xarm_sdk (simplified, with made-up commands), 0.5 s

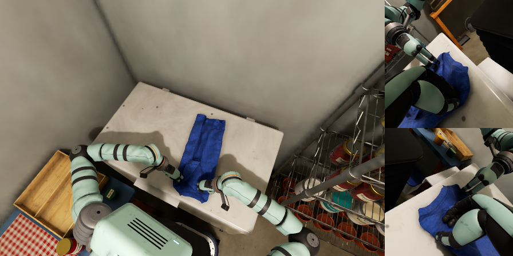R 369 -29 50, -7 -1 -100, -9 100 0, 19, tips 13 23 104, 18 54 104, 3 55 104. L 360 119 51, -7 -1 -100, -6 100 0, 2, tips 13 -33 104, 18 -47 104, 3 -47 105. Base. Camera 217 -119 966, 40 27 -88, 42 -90 -8
right.set_servo_cartesian([368.7, -29.4, 49.8, -179.8, -4.0, -174.6])
right.set_gripper_position(200)
right.move_thumb(12.7, 22.9, 104.4)
right.move_index(17.6, 54.4, 104.5)
right.move_middle(3.1, 54.5, 104.5)
left.set_servo_cartesian([360.2, 118.5, 50.8, -179.9, -4.0, -176.3])
left.set_gripper_position(17)
left.move_thumb(12.9, -32.8, 103.7)
left.move_index(17.6, -46.6, 104.4)
left.move_middle(3.5, -47.5, 104.6)
base.move(0.0, 0.0, 0.0)

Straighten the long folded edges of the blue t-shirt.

right.set_servo_cartesian([372.6, -31.4, 76.6, -177.5, -3.5, -174.8])
right.set_gripper_position(196)
right.move_thumb(12.7, 23.1, 104.4)
right.move_index(17.6, 55.2, 105.0)
right.move_middle(3.2, 54.9, 105.0)
left.set_servo_cartesian([365.6, 123.1, 78.1, -182.0, -3.6, -176.2])
left.set_gripper_position(183)
left.move_thumb(12.5, -24.9, 104.4)
left.move_index(17.7, -53.7, 105.4)
left.move_middle(3.4, -54.2, 105.1)
base.move(0.1, 0.0, 0.0)
